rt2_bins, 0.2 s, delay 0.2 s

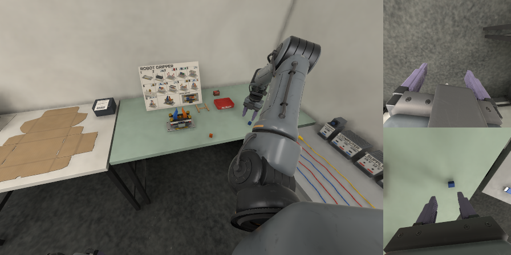R -111 -811 873, 1 0 -100, -81 59 0, 50. L 487 -49 775, 0 0 -100, 0 -100 0, 94. Base. Head -84 44. Camera 169 -82 1446, 8 -72 -69, -99 -10 0

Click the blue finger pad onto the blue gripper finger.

0 127 128 123 128 128 128 120 128 128 128 128 128 128 0 128 128 128 128 128
